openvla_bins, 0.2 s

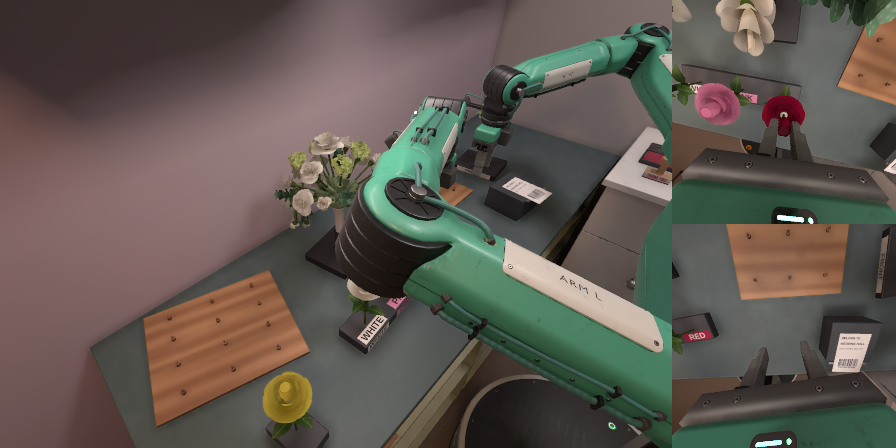R 380 -151 909, 2 76 65, 63 -52 58, 47. L 199 -35 768, 4 75 66, 64 -53 56, 18. Base. Camera 687, -3 -76 -65

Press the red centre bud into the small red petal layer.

128 128 128 128 128 128 109 128 131 131 128 128 128 33 128 128 128
